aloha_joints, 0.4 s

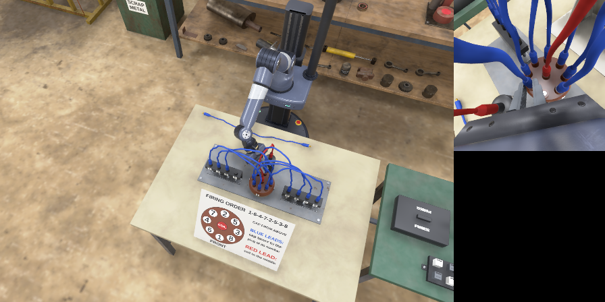R joints 4 52 72 51 53 -102, 647 96 139, 26 60 -75, 92 -40 0, 15. Torso joints 539. Base. Camera 1329 211 1529, -45 -20 -87, -37 93 -3
[0.073, 0.908, 1.262, 0.892, 0.922, -1.777, 0.14, 0.539, 0.000, 0.000, 0.000]

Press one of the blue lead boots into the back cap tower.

[0.072, 0.937, 1.263, 0.907, 0.903, -1.804, 0.00, 0.539, 0.000, 0.000, 0.000]
